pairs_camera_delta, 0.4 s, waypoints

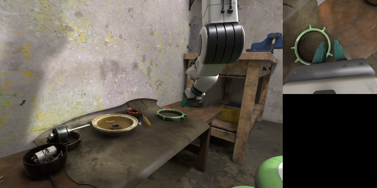R 251 59 884, -24 60 76, 94 -3 33, 26. Camera 766, 3 -98 -20

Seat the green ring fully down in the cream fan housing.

position x=-14 y=+29 z=+27 rotation rx=-0.1 ry=+0.4 rz=-0.1
